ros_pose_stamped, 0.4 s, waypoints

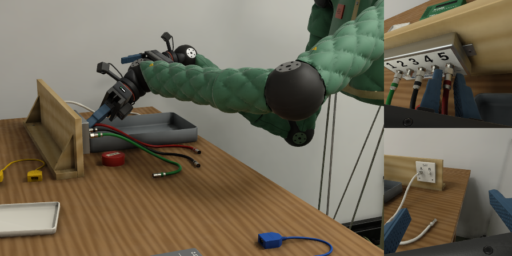R 726 -348 135, 91 41 -7, 41 -87 26, 110. L 906 172 79, 73 48 -48, 14 -80 -58, 17. Camera 977 1632 452, -21 -94 -25, -98 22 0
right_pose: {position: {x: 0.7256, y: -0.3482, z: 0.1349}, orientation: {x: -0.689, y: -0.248, z: -0.679, w: 0.053}}
right_gripper: {position: 0.1100}
left_pose: {position: {x: 0.9063, y: 0.1716, z: 0.0794}, orientation: {x: -0.859, y: 0.063, z: -0.404, w: 0.310}}
left_gripper: {position: 0.0175}

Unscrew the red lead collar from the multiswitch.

right_pose: {position: {x: 0.7259, y: -0.3488, z: 0.1343}, orientation: {x: -0.689, y: -0.248, z: -0.679, w: 0.052}}
left_pose: {position: {x: 0.9124, y: 0.1714, z: 0.0803}, orientation: {x: -0.790, y: 0.155, z: -0.342, w: 0.485}}
